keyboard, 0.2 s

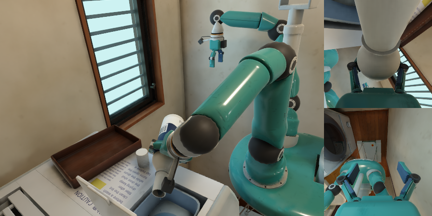R 264 316 1112, 0 100 0, 60 0 80, 96. L -27 380 477, -32 69 65, -86 -50 10, 69. Camera 457, -4 44 90, 100 10 0

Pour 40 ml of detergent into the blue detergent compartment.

L> r1 x9
